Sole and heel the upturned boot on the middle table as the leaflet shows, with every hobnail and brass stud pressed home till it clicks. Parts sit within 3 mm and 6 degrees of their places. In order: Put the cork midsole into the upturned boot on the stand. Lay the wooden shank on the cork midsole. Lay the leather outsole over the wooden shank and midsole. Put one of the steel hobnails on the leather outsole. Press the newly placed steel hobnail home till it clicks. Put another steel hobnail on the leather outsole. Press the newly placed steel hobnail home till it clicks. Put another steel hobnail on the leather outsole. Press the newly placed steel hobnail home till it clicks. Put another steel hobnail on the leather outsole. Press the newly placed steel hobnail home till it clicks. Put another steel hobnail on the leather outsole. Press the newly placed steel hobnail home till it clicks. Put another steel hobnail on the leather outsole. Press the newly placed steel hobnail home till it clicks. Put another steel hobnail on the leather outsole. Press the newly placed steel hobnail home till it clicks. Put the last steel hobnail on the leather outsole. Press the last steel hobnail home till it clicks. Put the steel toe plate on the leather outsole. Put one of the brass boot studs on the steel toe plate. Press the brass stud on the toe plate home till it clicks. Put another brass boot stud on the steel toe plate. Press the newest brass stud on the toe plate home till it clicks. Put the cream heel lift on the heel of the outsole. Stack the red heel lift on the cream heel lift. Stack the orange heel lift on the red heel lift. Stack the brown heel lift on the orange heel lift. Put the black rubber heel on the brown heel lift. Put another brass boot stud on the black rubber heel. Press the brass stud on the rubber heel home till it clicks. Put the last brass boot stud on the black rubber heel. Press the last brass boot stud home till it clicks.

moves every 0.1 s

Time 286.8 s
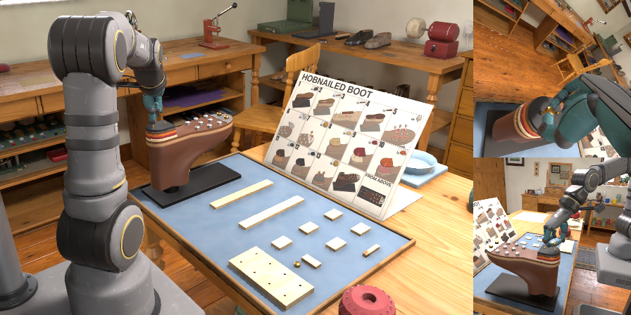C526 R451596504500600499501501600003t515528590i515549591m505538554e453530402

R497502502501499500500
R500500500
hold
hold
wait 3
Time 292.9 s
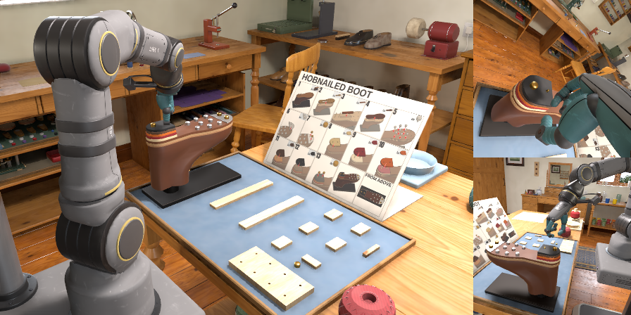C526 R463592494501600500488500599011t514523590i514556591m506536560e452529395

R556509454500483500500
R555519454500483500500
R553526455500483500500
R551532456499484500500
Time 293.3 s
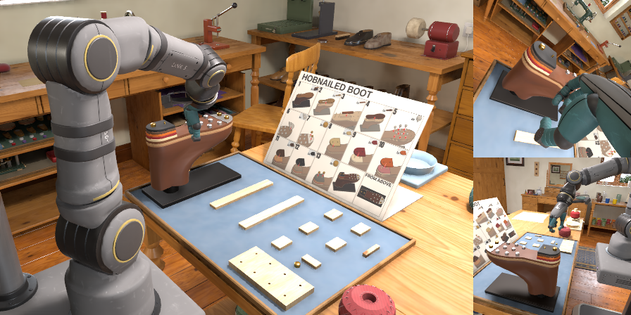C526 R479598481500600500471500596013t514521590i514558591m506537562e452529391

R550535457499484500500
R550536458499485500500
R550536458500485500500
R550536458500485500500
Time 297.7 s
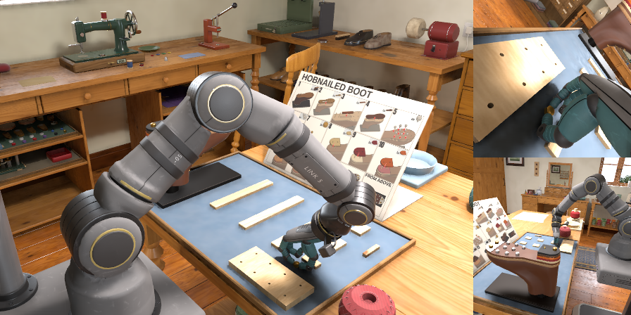C526 R533649436500600500423500564004t514527590i515550591m506537562e495552414

Rt500499500i500499500
Rt500502499i500498499m500500498
Rm500500497
Rt501504498i501497499
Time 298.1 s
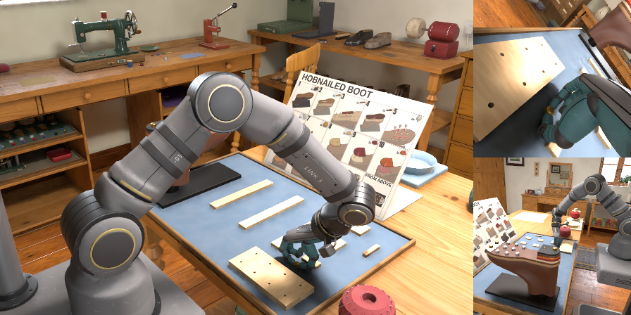C526 R533649435500600500423500564003t514527590i515549591m506537561e495552414

Rm500500497
hold
hold
R500497500t500503499i500497499m500500497
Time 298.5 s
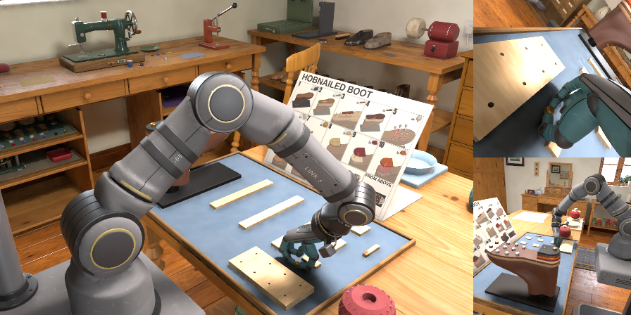C526 R533649436500600500423500564002t515528590i516549591m506537558e495552414

R500492500
R499482501
R497473503500501500500
R489465511500504500500
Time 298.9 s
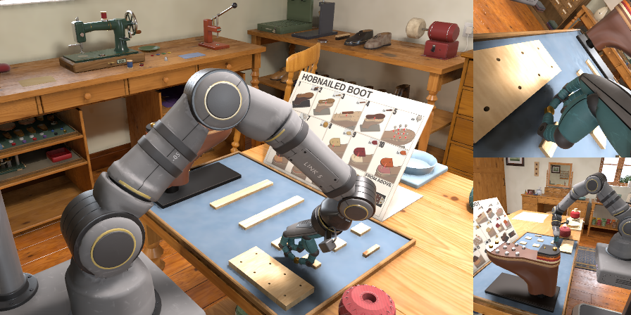C526 R532645436500600500424500564002t515528590i515549591m506537555e494550413

R478462521500507500500e469474498
R467460533500511500500
R459460540500513500500
R455460545500515500500
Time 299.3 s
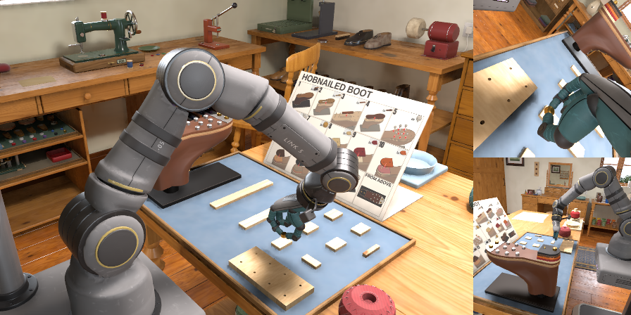C526 R525634444501600500430501571002t515528590i515549591m506537555e483542412

R454460546500516501500
R453460547500516501500
R453460547501516501500
R453459547501516501500
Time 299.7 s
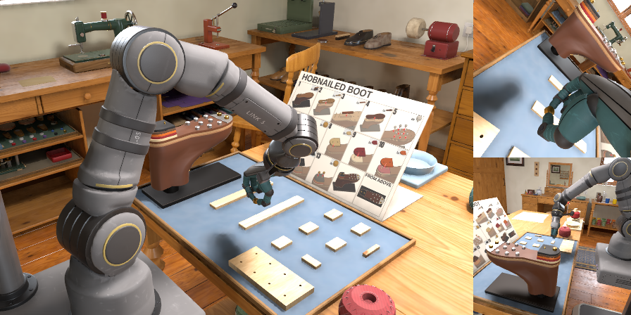C526 R510622458501600499443501582002t515528590i515549591m506537555e469534407

R453459547501516501500
R453459546500516500500
R453460546500516500500
R453460546501515500500
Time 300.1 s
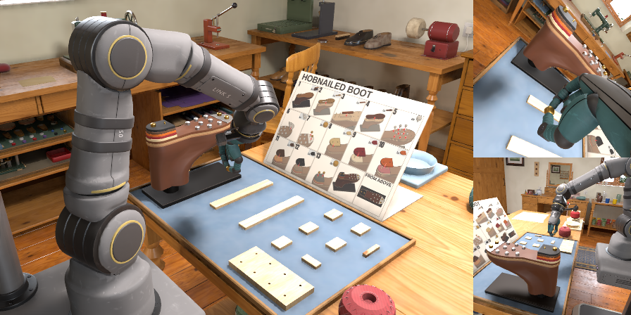C526 R496610472501600499457501590002t515528590i515549591m506537555e460530399

R453460547501516500500
R452461548501516500500
R451464549501517501500
R449472550501517501500
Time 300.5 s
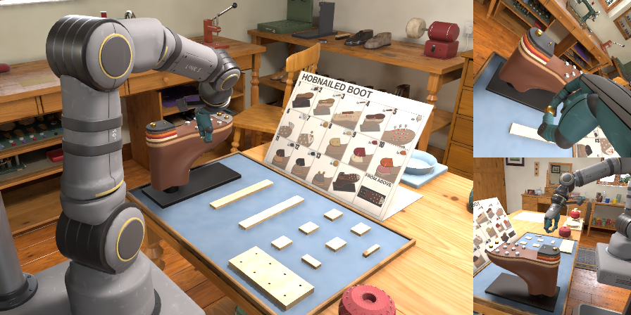C526 R482598486501600499472501596002t515528590i515549591m506537555e455529396

R448480552501518501500
R447490553501518500500
R448497551501517500500
R457504542502514500500
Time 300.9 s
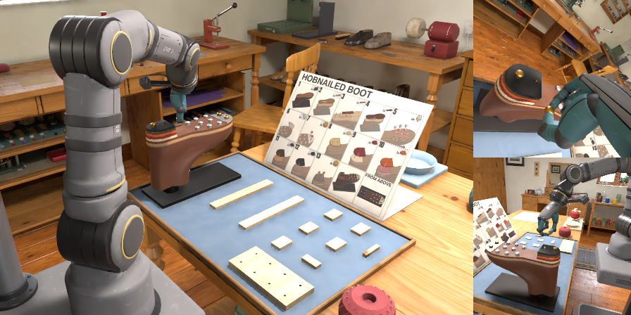C526 R466594502501600498490502600002t515528590i515549591m506537555e454530402

R468508531502511501500
R482508518
hold
hold
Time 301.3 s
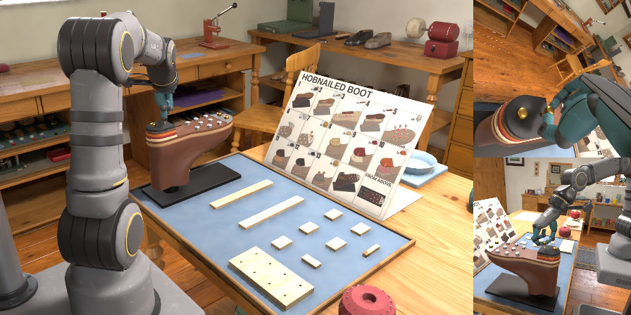C526 R457596509500600500500500600002t515528590i515549591m506537555e454531407

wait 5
R502500499
hold
hold
hold
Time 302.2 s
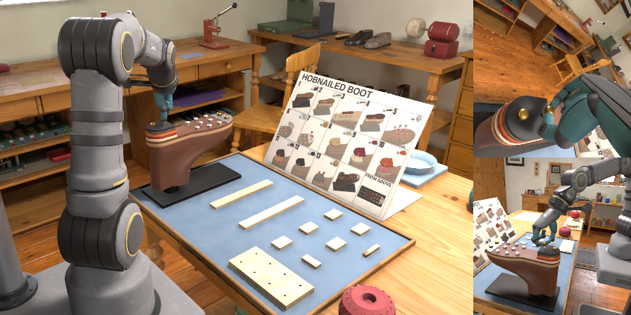C526 R457596510500600500500500600002t515528590i515549591m506537555e454531407

R502501499
R502504498t501503500i501496498m500501499
R502506498
R501507498t501502500i501497499
R501505499t500501499i500499500m500499500
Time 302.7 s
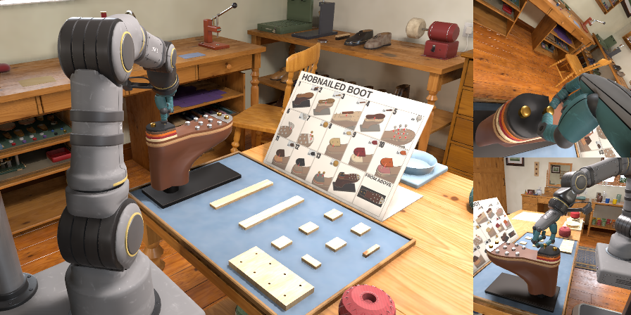C526 R458597509500600500500500600003t515527591i516549591m506538554e454531407

Rt500500499i500501500m500499501
Rt499499499i499502500
Rt499498500i499502500
Rt499497500i499503500
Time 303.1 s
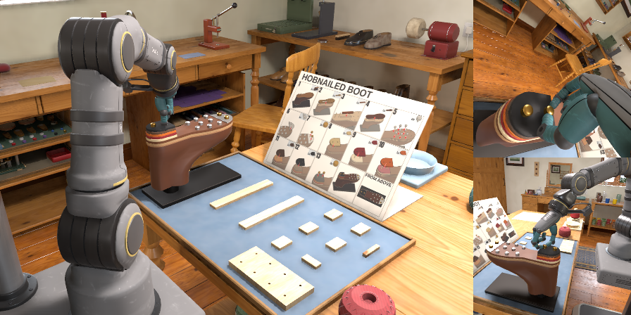C526 R458598509500600500500500600005t514526590i515551591m506537555e454531407

hold
Ri500503500m500500503
Rt501500500m500500505
Rm500500505
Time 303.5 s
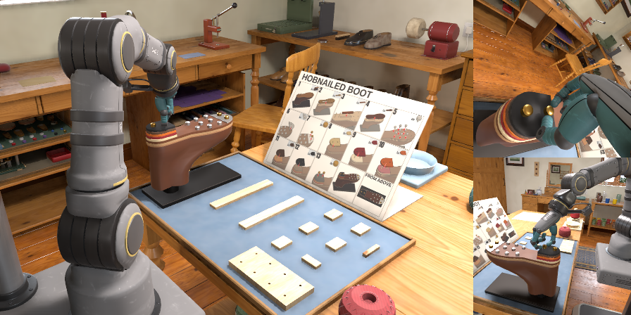C526 R458598509500600500500500600009t514524590i515554591m506537558e454531407

Rm500500504
hold
hold
R500494500m500500501
R500490500t500502500i500497500
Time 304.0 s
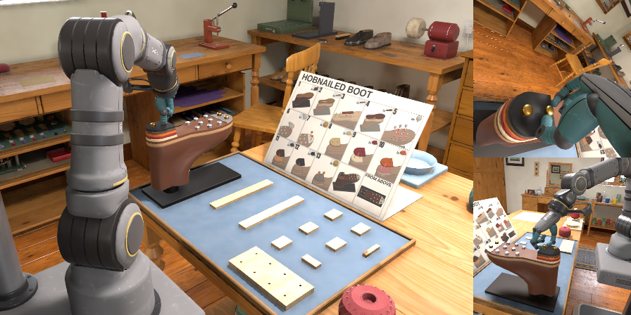C526 R458598509500600500500500600008t515524590i515554591m506537562e454531407

R499489499t500505500i500495500
R500492499
Ri501495500
Ri501495500
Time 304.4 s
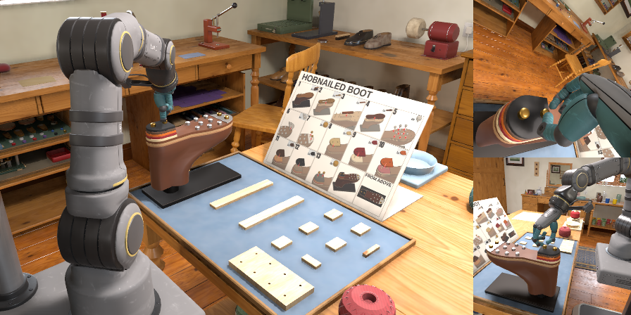C526 R457596509500600500500500600002t515529590i515549592m506536562e454531407

Ri501495500
Rt500502500i501495500
Rt500503501i500496500
Rt500504501
